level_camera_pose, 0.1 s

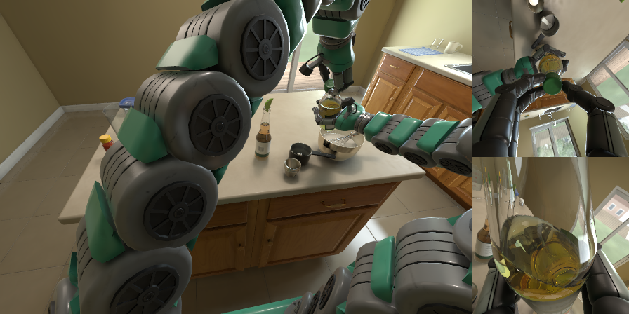R 285 328 624, -52 10 85, 67 -56 48, 6, tips 0 -17 141, 12 5 142, -12 7 142. L 256 214 527, 37 82 44, -39 -30 87, 21, tips 0 24 145, 12 -15 146, -12 -13 146. Camera 584, 0 67 74, 100 0 0
R571582406448510585567444548006t500500500i500500500m500500500 L564553382537582544461470587021t500500500i500500500m500500500

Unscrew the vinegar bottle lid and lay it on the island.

R571582406448511585567443549000t500522489i500492497m500485493 L564553382537582544440485578006t500469485i500525488m500523489
